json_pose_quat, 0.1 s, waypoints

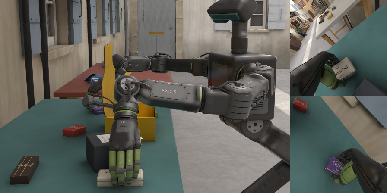R 560 -258 21, 0 1 -100, 98 20 1, 48, tips 16 15 124, 21 78 125, 4 77 125, -13 76 121, -27 74 109. L 566 544 21, 0 0 -100, -22 -98 0, 54, tips 16 -10 124, 21 -79 125, 4 -79 125, -13 -78 122, -27 -76 109. Base. Camera 670 1471 390, -18 -97 -18, -98 18 -1
{"right": {"position": [0.560, -0.258, 0.021], "rotation": [0.000, -0.632, -0.775, -0.004], "gripper": 0.048, "thumb": [0.016, 0.015, 0.124], "index": [0.021, 0.078, 0.125], "middle": [0.004, 0.077, 0.125], "ring": [-0.013, 0.076, 0.121], "little": [-0.027, 0.074, 0.109]}, "left": {"position": [0.566, 0.544, 0.021], "rotation": [0.002, 0.994, -0.110, 0.000], "gripper": 0.054, "thumb": [0.016, -0.010, 0.124], "index": [0.021, -0.079, 0.125], "middle": [0.004, -0.079, 0.125], "ring": [-0.013, -0.078, 0.122], "little": [-0.027, -0.076, 0.109]}, "base": [0.000, 0.000, 0.000]}

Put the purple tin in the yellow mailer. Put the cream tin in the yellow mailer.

{"right": {"position": [0.560, -0.258, 0.024], "gripper": 0.033, "thumb": [0.015, 0.027, 0.123], "index": [0.021, 0.072, 0.125], "middle": [0.004, 0.073, 0.125], "ring": [-0.012, 0.075, 0.121], "little": [-0.027, 0.073, 0.109]}, "left": {"position": [0.566, 0.544, 0.025], "gripper": 0.039, "thumb": [0.016, -0.023, 0.123], "index": [0.021, -0.072, 0.124], "middle": [0.004, -0.075, 0.124], "little": [-0.027, -0.074, 0.109]}}
